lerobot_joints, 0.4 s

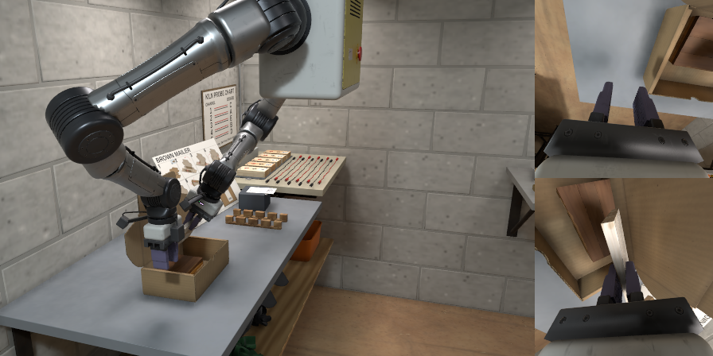R joints 38 21 -100 101 2 -78 8, 362 -31 157, 54 1 -84, 84 3 54, 10. L joints 57 40 -118 107 44 -57 90, 315 193 148, 0 1 -100, 2 -100 -1, 34. Torso joints 637. Base. Camera -247 1085 639, 31 -91 -27, -95 -32 -1
{"right_j1.pos": 38.4, "right_j2.pos": 21.3, "right_j3.pos": -100.5, "right_j4.pos": 100.6, "right_j5.pos": 1.7, "right_j6.pos": -78.0, "right_j7.pos": 7.6, "right_grip.pos": 11, "left_j1.pos": 57.4, "left_j2.pos": 39.5, "left_j3.pos": -118.3, "left_j4.pos": 107.3, "left_j5.pos": 43.9, "left_j6.pos": -57.2, "left_j7.pos": 89.9, "left_grip.pos": 37, "t1.pos": 636.9, "forward.pos": 0.0, "left.pos": 0.0, "turn_left.pos": 0.0}

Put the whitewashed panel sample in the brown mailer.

{"right_j1.pos": 37.8, "right_j2.pos": 18.1, "right_j3.pos": -100.4, "right_j4.pos": 97.5, "right_j5.pos": 0.2, "right_j6.pos": -78.4, "right_j7.pos": 7.9, "right_grip.pos": 0, "left_j1.pos": 57.4, "left_j2.pos": 39.6, "left_j3.pos": -118.3, "left_j4.pos": 107.3, "left_j5.pos": 43.9, "left_j6.pos": -57.1, "left_j7.pos": 89.8, "left_grip.pos": 37, "t1.pos": 637.0, "forward.pos": 0.0, "left.pos": 0.1, "turn_left.pos": 0.0}
